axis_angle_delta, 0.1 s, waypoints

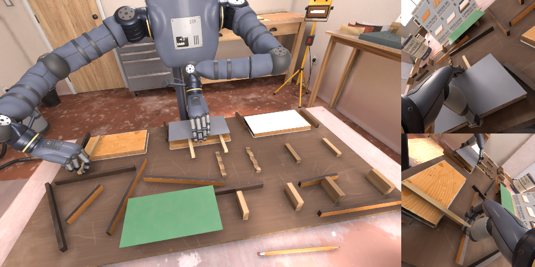R 505 -447 46, 0 0 -100, 7 100 0, 6, tips 15 36 123, 23 57 124, 6 56 125, -10 43 55, -22 42 51. L 404 -46 42, 0 0 -100, -100 6 0, 96, tips 15 20 118, 21 -114 119, 4 -114 121, -12 -113 118, -28 -107 101. Base. Camera 974 -116 482, -77 12 -63, 21 98 -6

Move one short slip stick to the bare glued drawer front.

right position: 0.1 0.1 -0.2; rotation: -0.29 0.07 0.95 1.0; gripper: 0.0; thumb: 0.2 2.4 -1.0; index: -0.2 -1.1 -0.4; middle: -0.1 -1.2 -0.7; ring: 0.0 -0.1 0.0; little: 0.1 -0.2 0.1
left position: 0.0 0.0 0.0; thumb: -0.1 -0.2 0.1; index: 0.0 0.2 0.2; middle: 0.0 0.0 0.0; ring: -0.1 0.1 0.0; little: 0.0 0.0 0.0
base: 0.0 0.0 0.0
